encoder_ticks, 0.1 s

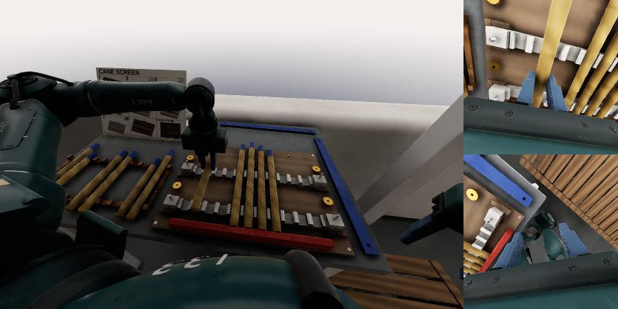R joints 97 71 -78 136 -75 100 91, 305 -250 138, 0 1 -100, -41 -91 -1, 61. L joints 101 56 -96 121 -83 90 78, 382 217 90, -1 1 -100, 25 -97 -1, 20. Torso joints 302. Base. Head 22 42. Camera 107 31 425, 69 28 -67, 37 -93 0
3151,2851,1156,3590,1195,3189,3086,61,3195,2689,955,3424,1102,3074,2941,20,302,0,0,2048,2297,2525

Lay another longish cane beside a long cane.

3151,2851,1155,3591,1194,3188,3086,61,3180,2590,936,3384,1087,3035,2997,0,303,0,0,2048,2296,2525
